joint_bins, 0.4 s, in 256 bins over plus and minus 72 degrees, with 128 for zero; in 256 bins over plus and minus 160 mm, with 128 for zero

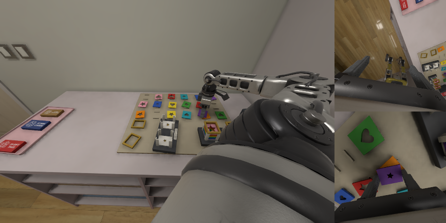R joints 106 108 -116 97 -96 79 -28, 254 -579 893, 0 0 -100, -31 95 0, 61. L joints 143 14 -131 40 -39 115 -161, 481 206 1340, 0 0 -100, 0 -100 0, 110. Torso joints 432. Base. Head -50 40. Camera 95 -65 1315, 49 -59 -64, -77 -64 0

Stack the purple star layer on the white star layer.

134 131 137 150 126 145 174 135 128 129 128 130 128 127 129 255 130 128 128 128 128 128
